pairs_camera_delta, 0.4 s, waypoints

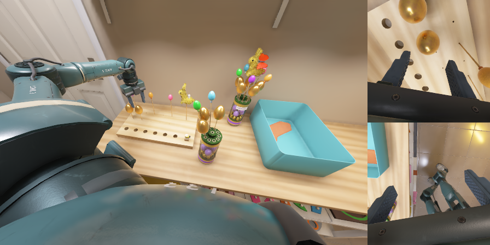R 530 83 79, 0 70 71, 15 71 -69, 110. L -261 -112 703, -1 70 71, 73 -48 48, 58. Base. Head 37 46. Camera 599, 0 -70 -72

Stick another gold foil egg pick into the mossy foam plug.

R: position x=+0 y=+0 z=+0 | L: position x=-14 y=+6 z=+16 rotation rx=+0.4 ry=-0.1 rz=+0.0 | base forward=+0 left=+0 turn_left=+0.0
